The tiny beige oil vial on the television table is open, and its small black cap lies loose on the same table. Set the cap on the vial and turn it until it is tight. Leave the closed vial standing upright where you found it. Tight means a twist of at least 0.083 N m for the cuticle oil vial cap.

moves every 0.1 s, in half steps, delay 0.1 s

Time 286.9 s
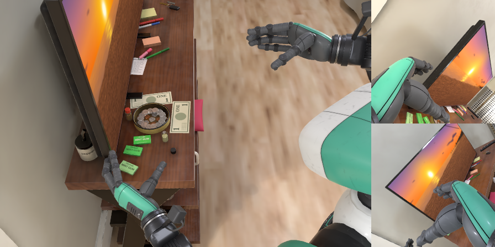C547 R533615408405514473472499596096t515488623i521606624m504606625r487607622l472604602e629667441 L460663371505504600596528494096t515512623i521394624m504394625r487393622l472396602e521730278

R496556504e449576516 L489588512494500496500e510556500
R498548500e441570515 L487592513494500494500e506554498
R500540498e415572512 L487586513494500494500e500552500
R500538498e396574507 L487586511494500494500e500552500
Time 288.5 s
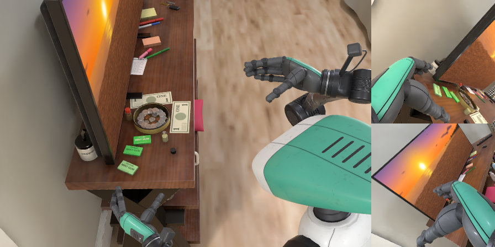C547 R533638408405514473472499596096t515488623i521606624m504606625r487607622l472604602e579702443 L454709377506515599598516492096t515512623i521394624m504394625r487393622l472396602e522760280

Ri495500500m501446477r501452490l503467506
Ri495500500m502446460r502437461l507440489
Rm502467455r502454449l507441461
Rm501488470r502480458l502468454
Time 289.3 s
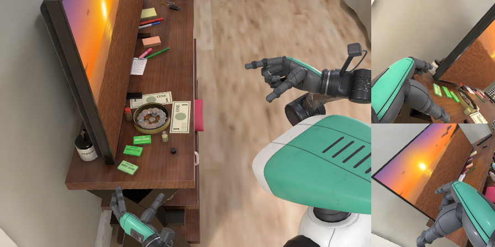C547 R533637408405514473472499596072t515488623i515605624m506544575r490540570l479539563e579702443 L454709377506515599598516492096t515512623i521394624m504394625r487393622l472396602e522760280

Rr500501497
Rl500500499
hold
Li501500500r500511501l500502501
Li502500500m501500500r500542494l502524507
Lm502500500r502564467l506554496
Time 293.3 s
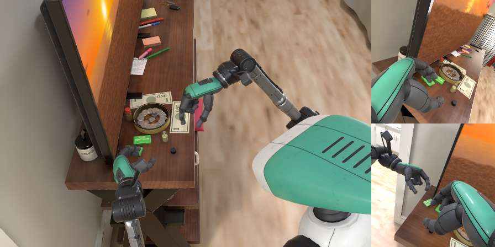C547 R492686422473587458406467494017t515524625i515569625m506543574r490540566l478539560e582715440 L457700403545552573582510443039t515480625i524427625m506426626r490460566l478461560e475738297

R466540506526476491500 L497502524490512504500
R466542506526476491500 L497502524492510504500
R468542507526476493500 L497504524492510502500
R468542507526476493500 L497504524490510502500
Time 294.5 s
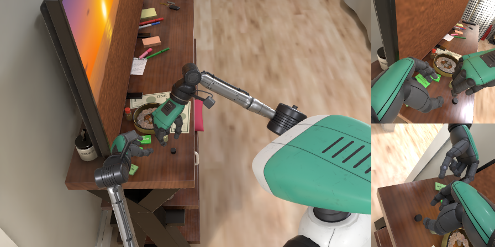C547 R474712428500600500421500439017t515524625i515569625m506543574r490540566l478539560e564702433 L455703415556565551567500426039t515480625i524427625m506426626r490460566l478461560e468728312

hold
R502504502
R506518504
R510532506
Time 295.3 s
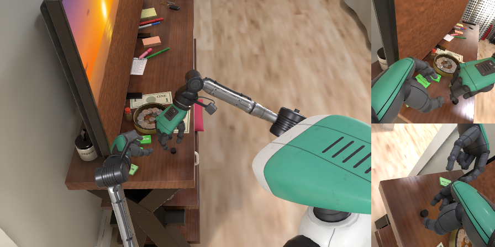C547 R476720429500600500420500440017t515524625i515569625m506543574r490540566l478539560e567708434 L455703415556566551567500426039t515480625i524427625m506426626r490460566l478461560e468727312

R500520500
R502512500
hold
R500500500
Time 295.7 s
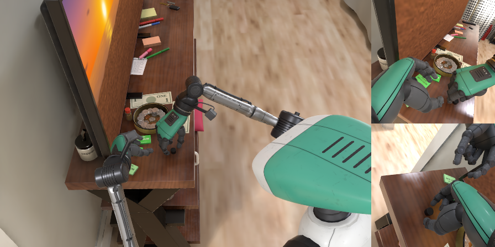C547 R476725429500600500420500440017t515524625i515569625m506543574r490540566l478539560e568711434 L455703415556566551567500426039t515480625i524427625m506426626r490460566l478461560e468727312

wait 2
Rt500504500i500496500
R500498498500498498500t500505500i500495500
Rt500505500i500495500
Rt499505500i500495500
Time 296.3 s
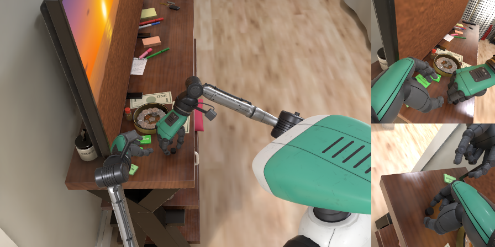C547 R476725429500600500420500440013t515527625i515567625m506543574r490540566l478539560e567710433 L455703415556566551567500426039t515480625i524427625m506426626r490460566l478461560e468727312

Rt499505500i500495500
Ri501495500
Rt500505500i501494500
Rt501504499i501495499r500500499
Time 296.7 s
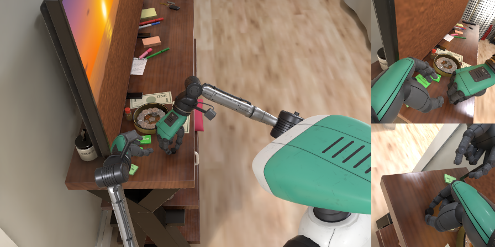C547 R476725429501600500421500439006t515531625i515562626m506543574r490540566l478539560e567710433 L455703415556566551567500426039t515480625i524427625m506426626r490460566l478461560e468727312

Rt501509497i501491497m500500497r500500497l501500498
Rt502513495i502487495
R500496500m500500497r500500497l501500497
R502486500502502500500t502515496i502487496m500500497r500500497
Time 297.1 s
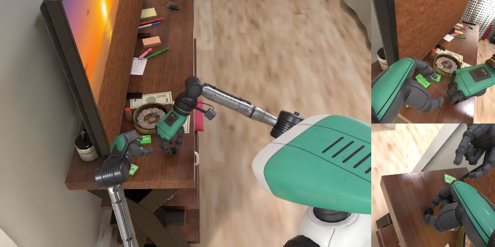C547 R476725429501600500421500439005t515532624i516560626m506543572r490540564l479539558e567710433 L455703415556566551567500426039t515480625i524427625m506426626r490460566l478461560e468727312

R502474498502504500500m500500497r500500497l501500498 L502500500
R500460500500506502500m500500497r500500497l500500498 L508506506
R500450502500508502500 L513516517
R498446506500508500500t501513496i502486495m500500497r500500497l500500498 L521524529
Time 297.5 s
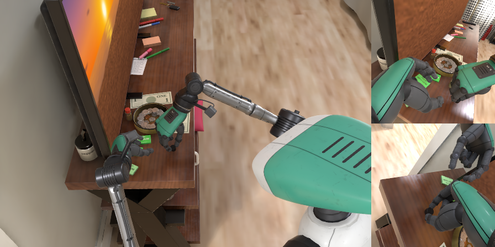C547 R476720429500600500419500442004t515533624i516561626m506544569r490540561l479540556e567708434 L456704416556566551567500426039t515480625i524427625m506426626r490460566l478461560e468728312

R493450512500506500500 L524530537
R485462525500508500500m500500497r500501497l500501498 L524534539
R478474537500508500500 L520534541
R474486543500508500500m500501497l500501498 L518534545
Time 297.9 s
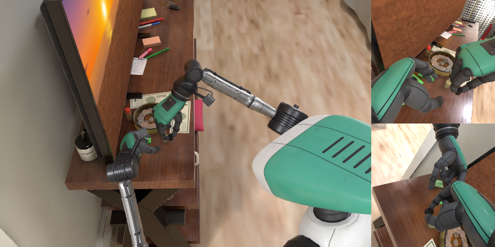C547 R474710432500600500416500446004t515533624i516560626m506544566r490540558l479540553e564701433 L461710423556566551567500426039t515480625i524427625m506426626r490460566l478461560e471730316

R474496543502508502500 L518532547
R480500533502506502500r499501499l500501499 L516532545
R489502522 L514532543500500500500
L514528535
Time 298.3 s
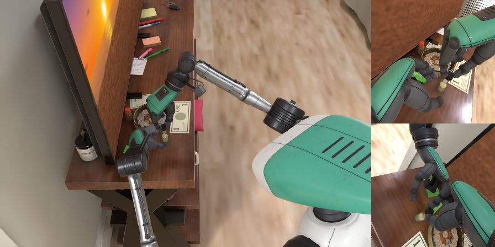C547 R469708440500600500413500451005t515533624i516560626m506545563r490541557l478541552e560694431 L464717432556566550567500426039t515480625i524427625m506426626r490460566l478461560e474732321

R498500502r500502499 L515522527
L511516517
L508508508
L504504502
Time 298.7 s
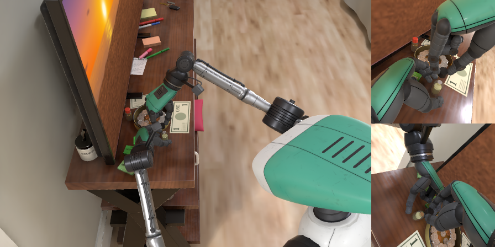C547 R468708442500600501413500451005t515533624i516560626m506545563r490543556l478542551e559693430 L467723440556566550567500426039t515480625i524427625m506426626r490460566l478461560e476733325

hold
hold
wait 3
L500496498
hold
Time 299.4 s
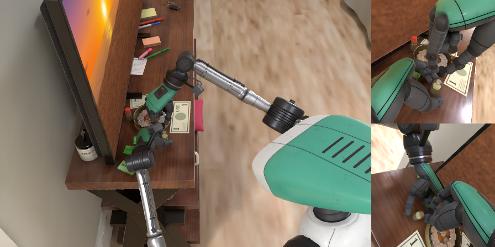C547 R468709442500600501413500451005t515533624i516560626m506545563r490543556l478542551e559693430 L468724440556566550567500426039t515480625i524427625m506426626r490460566l478461560e477734325

hold
hold
L502498502t500494500i500504501m500505500
hold
L500500502t500494500i500505500m500505500
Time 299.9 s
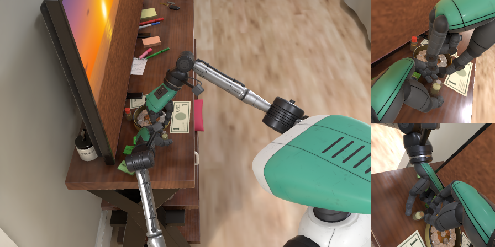C547 R468709442500600501413500451005t515533624i516560626m506545563r490543556l478542551e559693430 L468723440556566550567500426035t515478625i524428626m506428626r490460566l478461560e477733325

Lt500495500i500507500m500506500
Lt500495500i500507500m500505500
Lt500495500i500506500m500506500
Lt500495500i500507500m500506500
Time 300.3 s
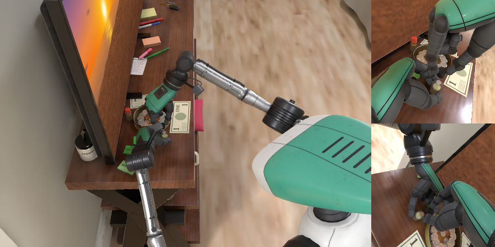C547 R468709442500600501413500451005t515533624i516560626m506545563r490543556l478542551e559693430 L467723440556566550567500426021t515471625i524436626m506435626r490460566l478461560e477733325

Lt500500499i500502500m500506500
Lt500493498i499504499m500503499l501500499
Lt501482494i498508496m500506496r500500498l501499498
Lt503471490i498513495m500510494r500500497l501500497
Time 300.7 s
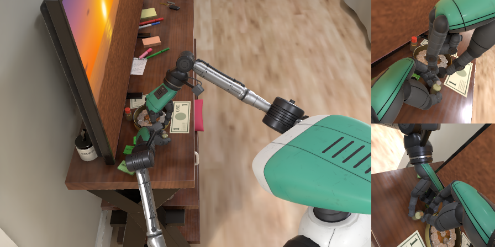C547 R468709442500600501413500451005t515533624i516560626m506545563r490543556l478542551e559693430 L467723440556566550567500426018t515471625i524438626m506438626r490460566l479461560e477733325

Lt503470489i498514495m499512494r500500497
Lt503472489r500500497l501500497
Lr500500497
Ll501499498
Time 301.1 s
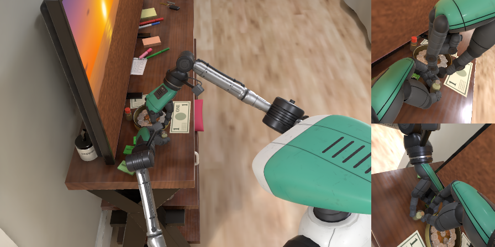C547 R468708442500600501413500451005t515533624i516560626m506545563r490543556l478542551e559693430 L467723440556566550567500426015t515468624i524438626m506438625r490460562l479461556e477733325

R502504498 Li497515494r500500497l500500498
R502508498
R502510498 Lr500499497l500500498
R502510496
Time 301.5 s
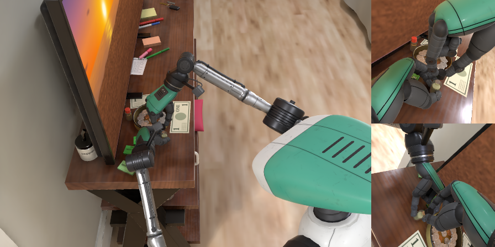C547 R468709442499600501413500451005t515533624i516560626m506545563r490543556l478542551e559694430 L467723440556566550567500426015t515468624i523438625m505438625r490460559l479461554e477733325

R502510496
R500510498 Lr500499498l500499499
R500510500
R500510500
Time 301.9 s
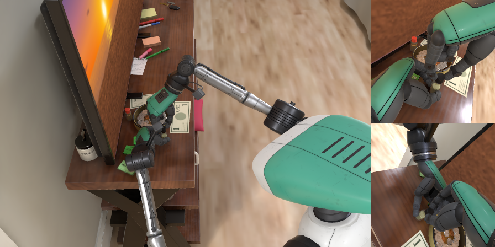C547 R468712441500600501413500451005t515533624i516560626m506545563r490543556l478542551e560696431 L467723440556566550567500426015t515468624i523438625m505438625r490459557l479460552e477733325

R500508500 Lt502473489r499498499l500499499
R500506500
R500506498
R500506498
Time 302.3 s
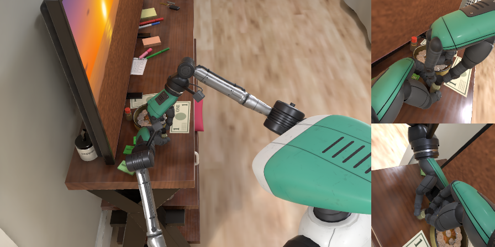C547 R468714442500600501413500451005t515533624i516560626m506545563r490543556l478542551e560697431 L467723440556566550567500426015t515468624i523438625m505438625r490457556l478459551e477733325

R500504500
R500504500
R502504500
R502504500
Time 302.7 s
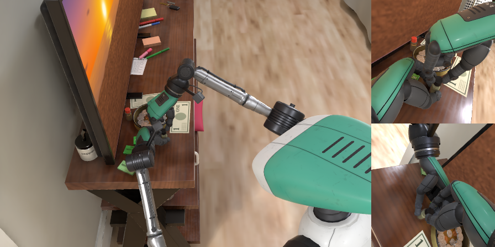C547 R468715441499600501413500451005t515533624i516560626m506545563r490543556l478542551e561698431 L467723440556566550567500426015t515468624i523438625m505438625r490457556l478459551e477733325

R500500500
hold
hold
hold
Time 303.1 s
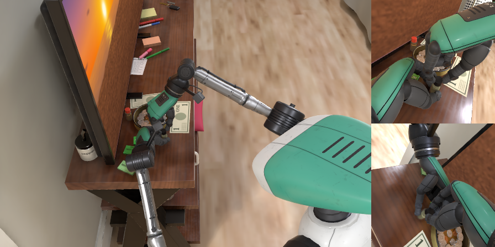C547 R468715441499600501413500451005t515533624i516560626m506545563r490543556l478542551e561698431 L467723440556566550567500426015t515468624i523438625m505438625r490457556l478459551e477733325

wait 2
Rt501514496
Rt501504499i501496499m500500501r500500501l500500501
Rt500495500i500505500m500500502r500499502l500499502
Rt498496500i502504500m500500503r500499503
Rt493498500i506502500m500500503l501499502
Rt489502500i511498500m500500503r500500502l501500502
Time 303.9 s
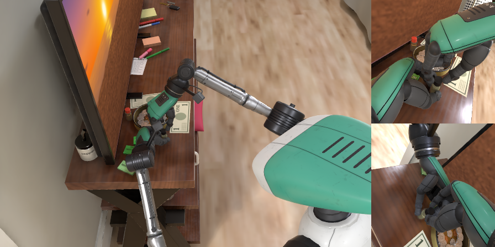C547 R468715441500600501413500451009t515530624i516564626m506545565r490542557l478541553e561698431 L467723440556566550567500426015t515468624i523438625m505438625r490457556l478459551e477733325

Rt488506500i511494500
Rt493507500i507493500r500500501
Rt501510499i500491498m500500501r500500501l500500501
Rt509512499i495488497
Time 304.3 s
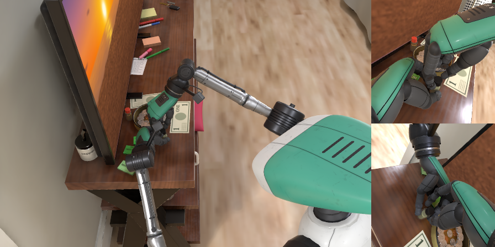C547 R468715441500600501413500451005t503532625i528561626m506545568r490542559l478541555e561698431 L467723440556566550567500426015t515468624i523438625m505438625r490457556l478459551e477733325

Rt511513498i493486496m500500501
Rt512507499i495490497l500500501
Ri495491496m500500501r500500501
Rt512508498
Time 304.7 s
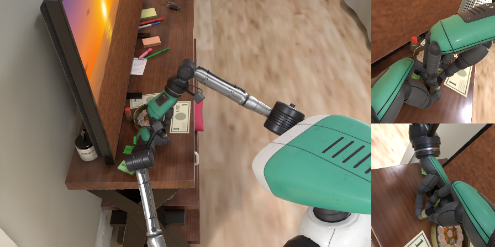C547 R468715441500600501413500451000t505538625i525556626m506545569r490542560l478541555e561698431 L467723440556566550567500426015t515468624i523438625m505438625r490457556l478459551e477733325

Rt511510497i495490495
Rt511512496i495489495
Rt511513495i495488495
Ri496487495
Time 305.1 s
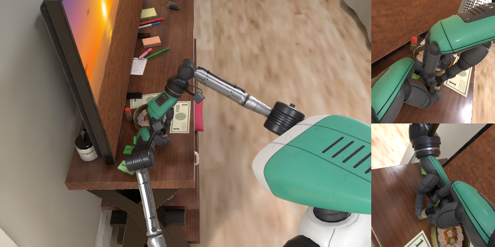C547 R468715441500600501413500451002t509534625i522559626m506545569r490542561l478541556e561698431 L467723440556566550567500426015t515468624i523438625m505438625r490457556l478459551e477733325

Rt509515495m500500501
hold
Rt502499500i499502500
Rt501496500i499504500
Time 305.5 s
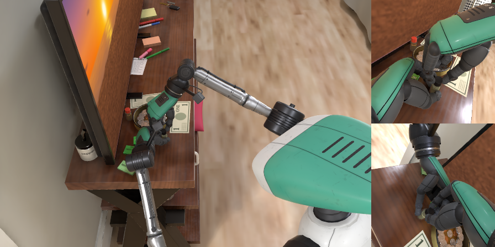C547 R468715441500600501413500451005t515533625i515560626m506544570r490542561l478541556e561698431 L467723440556566550567500426015t515468624i523438625m505438625r490457556l478459551e477733325

Ri500504500
Rt495497499i504502499
Rt490501500i510499500
Rt486505500i512495500
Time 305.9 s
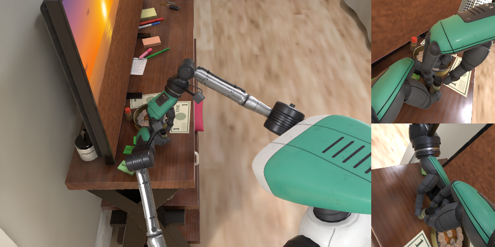C547 R468715441500600501413500451010t515529625i516564626m506545570r490542561l478541556e561698431 L467723440556566550567500426015t515468624i523438625m505438625r490457556l478459551e477733325

Rt490507500i510494500
Rt497509499i503492499
Rt506512498i496489497
Rt510513498i493486496
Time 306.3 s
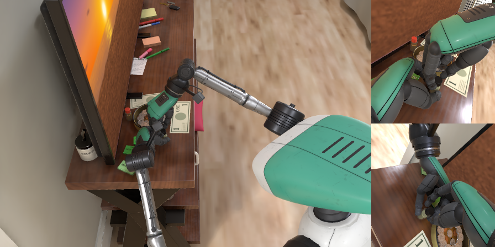C547 R468715441500600501413500451001t502535625i529558626m506545570r490542561l478541556e561698431 L467723440556566550567500426015t515468624i523438625m505438625r490457556l478459551e477733325

Rt512508499i495490497 Lt501474489
hold
Rt512508498i496491496
Rt511509497i495490495
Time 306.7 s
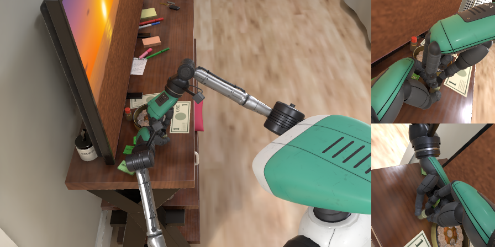C547 R468715441499600501413500451000t506537625i525556626m506545570r490542561l478541556e561698431 L467723440556566550567500426015t514468624i523438625m505438625r490457556l478459551e477733325

Rt511510496i494489495
Rt511512496
Rt511513495i496488495
Rt510515495
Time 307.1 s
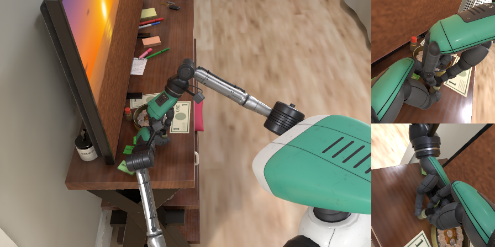C547 R468715441500600501413500451003t510534625i520559626m506545570r490542561l478541556e561698431 L468723440556566550567500426015t514468624i523438625m505438625r490457556l478459551e477733325

hold
Rt502500500i498501500
Rt501496500i499503500
Rt500495500i499504500
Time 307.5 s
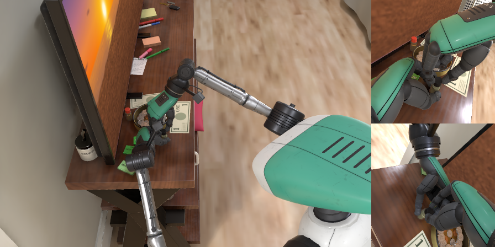C547 R468715441500600501413500451005t516533625i516561626m506545570r490542561l478541556e561698431 L468723440556566550567500426015t514468624i523439625m505438625r490457556l478459551e477733325

Rt497496500i502503500
Rt492500500i507500500
Rt487504500i511496500
Rt488507500i512494500
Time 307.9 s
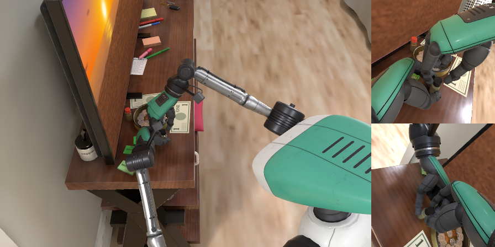C547 R468715441500600501413500451011t515528625i516565626m506545570r490542561l478541556e561698431 L467723440556566550567500426015t514468624i523439625m505438625r490457556l478459551e477733325

Rt494508499i506493499
Rt503510499i499490498
Rt510513498i494487496
Rt511512498i494487496
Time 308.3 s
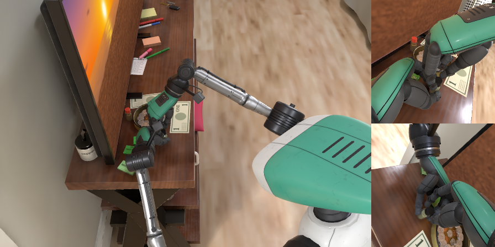C547 R468715441500600501413500451000t503537624i528557625m506545570r490542561l478541556e561698431 L467723440556566550567500426015t514468624i523439625m505438625r490457556l478459551e477733325

Rt511508499i495490497 Lt503473490
hold
R500502500t512508498i495490496
Rt512510497i495489495
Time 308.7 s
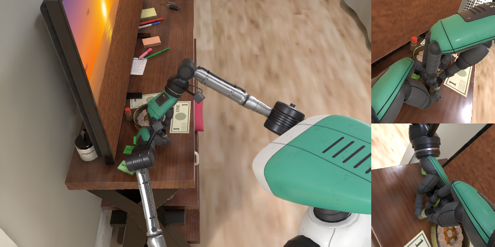C547 R468715441499600501413500451000t506537625i525557626m506545570r490542561l478541556e561698431 L467723440556566550567500426015t514468624i523439625m505438625r490457556l478459551e477733325

Rt512511496i495489495
Rt511513495i495488494
Rt510514495i496487495
Rt509515495
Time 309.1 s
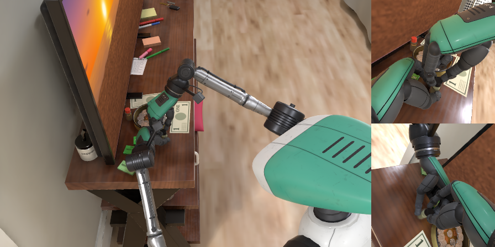C547 R468715441500600501413500451003t511534625i520560626m506545570r490542561l478541556e561698431 L467723440556566550567500426015t514468624i523439625m505438625r490457556l478459551e477733325

hold
Rt502498500i500502500
Rt500495500i499504500
Rt498495500i500504500
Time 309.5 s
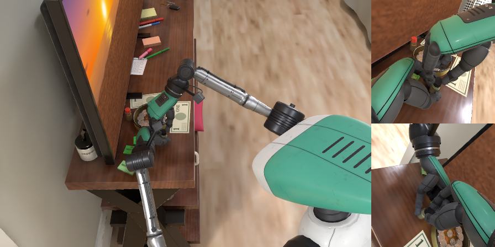C547 R468715441500600501413500451005t516533625i515561626m506545570r490542561l478541556e561698431 L467723440556566550567500426015t514468624i523439625m505438625r490457556l478459551e477733325

Rt494498499i505502499
Rt489502500i511498500
Rt487506500i513495500
Rt491507500i509493500
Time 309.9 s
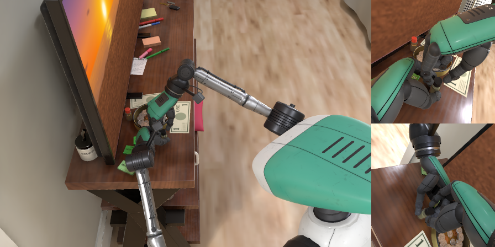C547 R468716441500600501413500451010t513529625i518564626m506545570r490542561l478541556e561698431 L467723440556566550567500426015t514468624i523439625m505438625r490457556l478459551e477733325

Rt499509499i501491498
Rt507512499i495488497
Rt511513498i493486496
Rt512508499i495490497
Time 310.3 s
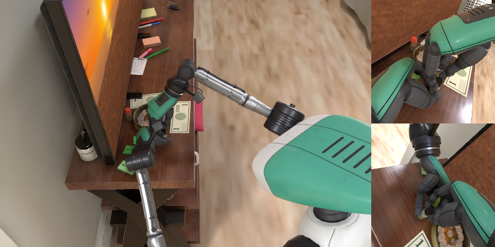C547 R468716441500600501413500451000t504538624i527556625m506545570r490542561l478541556e561698431 L467723440556566550567500426015t514468624i523439625m505438625r490457556l478459551e477733325

Ri495491496
Rt511508498
Rt511510497i495490495
Rt511511496i495489495
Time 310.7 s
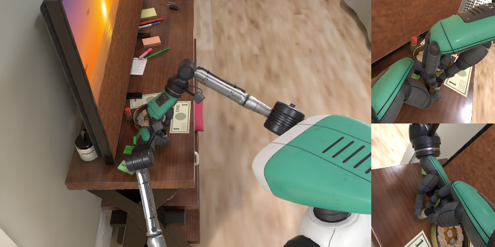C547 R468715441499600501413500451000t507536625i524557626m506545570r490542561l478541556e561698431 L467723440556566550567500426015t514468624i523439625m505438625r490457556l478459551e477733325

Rt511512495
Rt511513495i496487495
hold
Rt508515495
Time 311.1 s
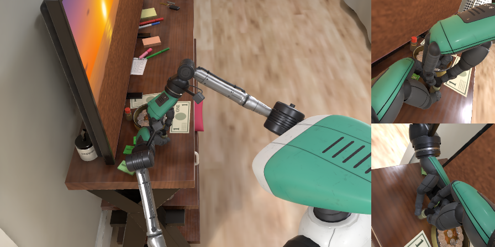C547 R468715441500600501413500451004t512533625i518560626m506545570r490542561l478541556e561698431 L467723440556566550567500426015t514468624i523439625m505438625r490457556l478459551e477733325

Rt502499500i499501500
Rt501496500i499504500
Rt501496500i500505500
R502502500t497497500i503503500
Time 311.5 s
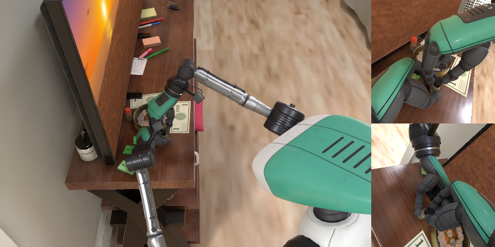C547 R468716441500600501413500451007t515531625i515562626m506545570r490542561l478541556e561698431 L467723440556566550567500426015t514468624i523439625m505438625r490457556l478459551e477733325

Rt491500500i508500500
R500500500t487504500i512496500
Rt488507500i511494500
Rt496509499i505492499
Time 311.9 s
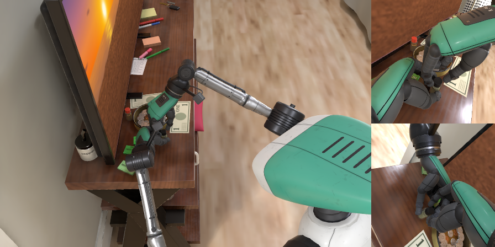C547 R468716441500600501413500451010t510529625i520564626m506545570r490542561l478541556e561699431 L467723440556566550567500426015t514468624i523439625m505438625r490457556l478459551e477733325

Rt505511499i498489498
Rt511513498i494486496
Rt512508499i494489497
hold
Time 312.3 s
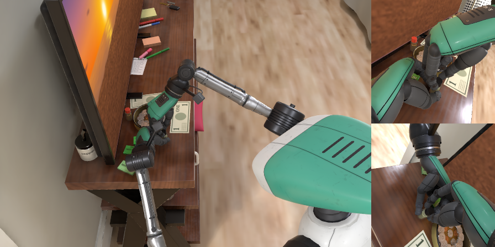C547 R468716441500600501413500451000t504538625i527556626m506545570r490542561l478541556e561699431 L467723440556566550567500426015t514468624i523439625m505438625r490457556l478459551e477733325

Rt511508498i495490496
Rt511509497i495490495 Lt504473489
Ri494489495
Rt512511496
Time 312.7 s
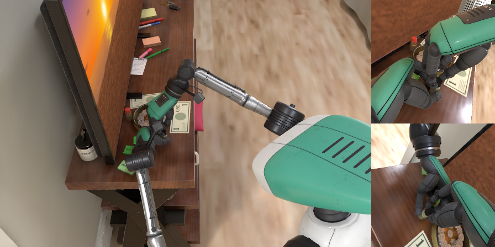C547 R468716441499600501413500451000t506536625i525557626m506545570r490542561l478541556e561699431 L467723440556566550567500426015t514468624i523439625m505438625r490457556l478459551e477733325

Rt512512496i495488495
Rt513513496
hold
R502498500500502500500t508499500i498501500
